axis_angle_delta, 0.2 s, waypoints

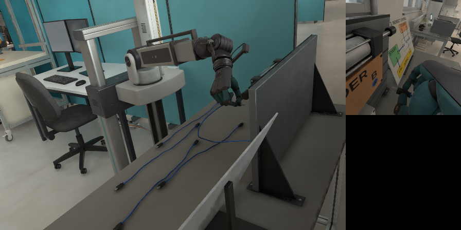R 743 -178 211, 47 7 -88, 15 -99 0, 0, tips 18 37 104, 19 60 104, 7 33 73, -8 29 66, -17 31 58. Base. Camera 1226 -866 592, -69 59 -42, 69 71 -15

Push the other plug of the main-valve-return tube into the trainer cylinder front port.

position: 0.0 0.0 0.0; thumb: 0.1 0.4 -0.2; index: 0.0 -0.4 -0.2; middle: 0.0 0.0 0.0; ring: 0.0 0.0 -0.1; little: 0.1 0.0 0.1
base: 0.0 0.0 0.0
